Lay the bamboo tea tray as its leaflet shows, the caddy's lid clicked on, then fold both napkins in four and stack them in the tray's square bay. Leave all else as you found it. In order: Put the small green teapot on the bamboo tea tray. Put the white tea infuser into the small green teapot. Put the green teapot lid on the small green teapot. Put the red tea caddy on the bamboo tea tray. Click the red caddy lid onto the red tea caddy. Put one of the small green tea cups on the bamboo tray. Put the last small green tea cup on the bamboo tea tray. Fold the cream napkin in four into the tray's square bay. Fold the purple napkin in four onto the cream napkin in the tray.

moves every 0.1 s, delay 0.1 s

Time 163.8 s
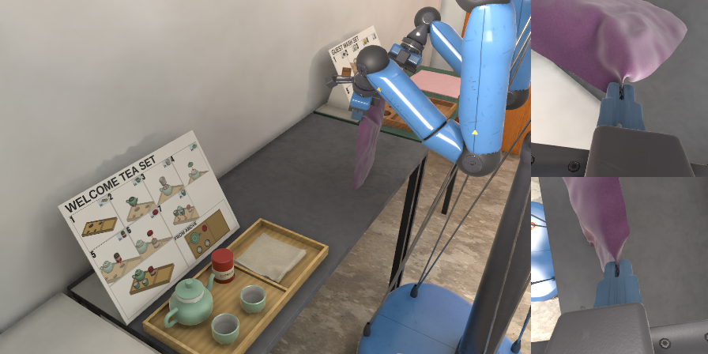C533 R592648606452584476420469552002e676640580 L562648559503584554466551421002e617640491

R501499500
hold
R500500500
hold
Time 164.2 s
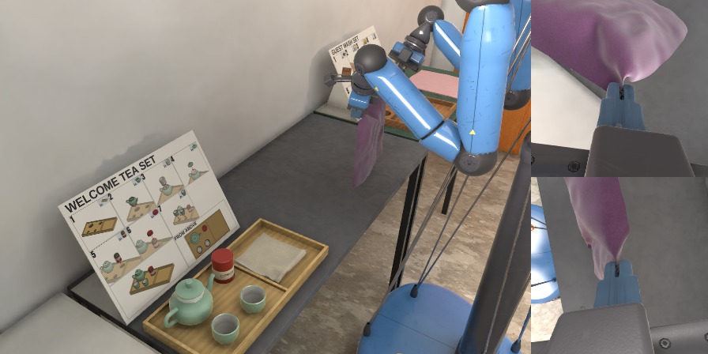C533 R593647606452585477421469553002e676640580 L562648560503584554466552422002e617640491

R500500500500500501500
hold
hold
hold
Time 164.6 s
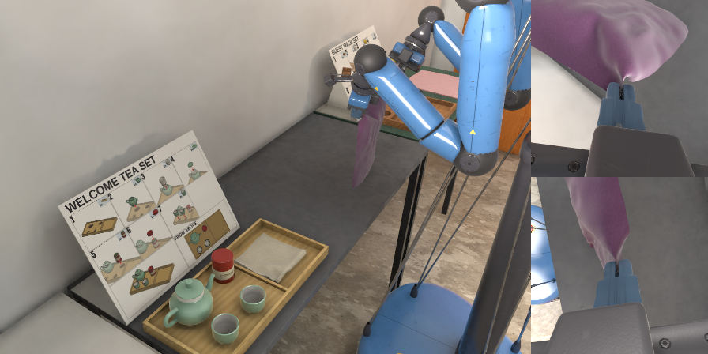C533 R592648606451584477421469553002e677640580 L562648560503584554466552421002e617640491

hold
hold
hold
hold
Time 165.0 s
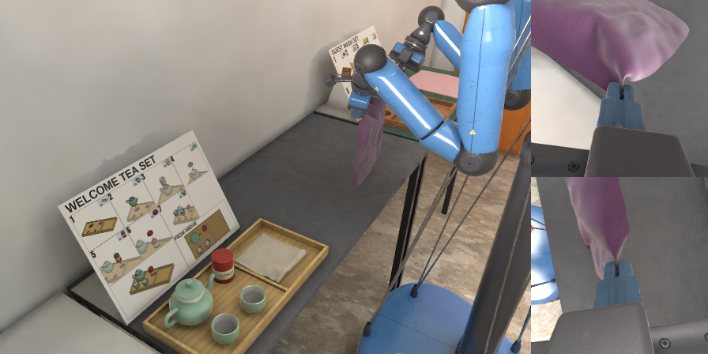C533 R592648606451584477421469553002e677640580 L562648560503584554466552421002e617640491

hold
hold
R499505501499500498500 L499505501499500499500
R498513502497500496500 L497512501497500497500
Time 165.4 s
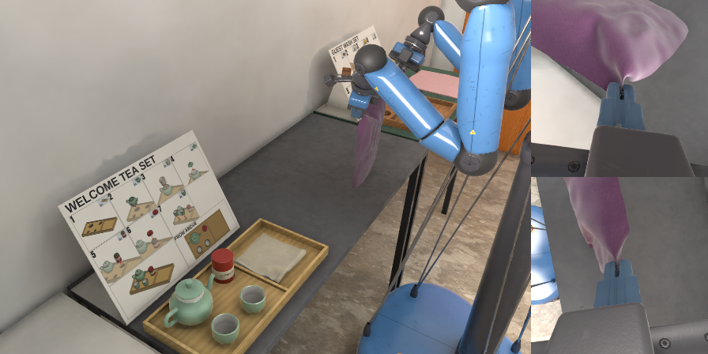C533 R592648606451584477421469553002e676640580 L562648560503584554466552421002e617640491

R495523505496500493500 L493523503495500494500
R490531509496501490500 L488531506493500492500
R479531516500502489500 L478531514490499495500
R468527522505502489500 L467527521488498500500
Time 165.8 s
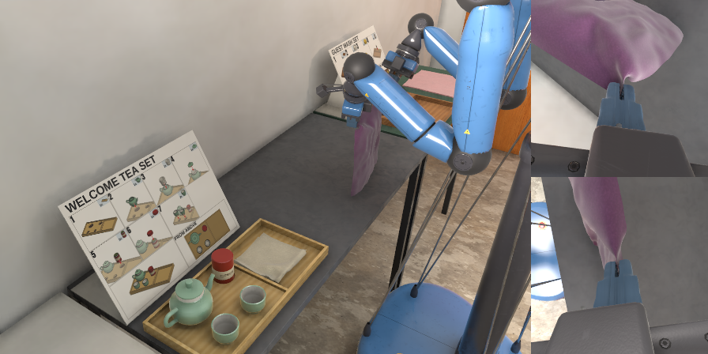C533 R587661610463589473419483555002e669641585 L556661563511589544471545416002e609641496

R464526524507502491500 L463525523489498503500
R464526523507501493500 L464526523491498504500
R466528522506501496500 L466528522494499504500
R469530521505501499500 L468531520497499504500
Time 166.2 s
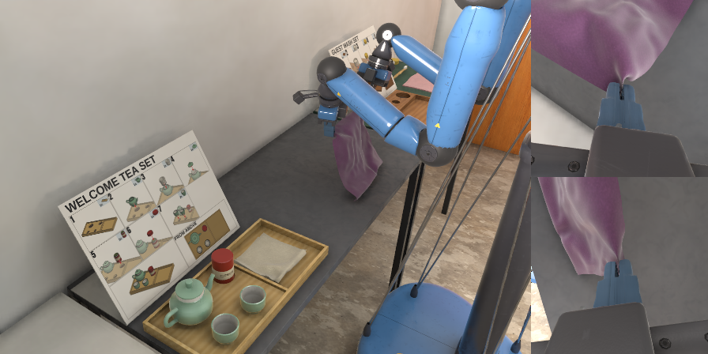C533 R571673621474595482418488556002e654640594 L540673574507595531471532410002e595640507

R470532521504501501500 L469532520499499504500
R469532521504501501500 L468532520499499504500
R468533521504501501500 L467533520499499504500
R467533521504500501500 L467533521499500504500
